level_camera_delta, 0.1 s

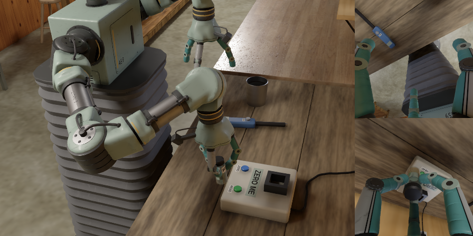R 66 693 850, 13 99 0, 34 -5 94, 21, tips 0 -20 145, 17 10 145, -14 8 144. L 48 561 1153, 0 100 0, -34 0 -94, 142, tips 0 82 147, 71 -41 147, -71 -41 147. Camera 850, -3 54 84, 100 6 0

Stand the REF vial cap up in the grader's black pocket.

R556497516499500509485t501526485i471479477m524482482 L498499500500500500500
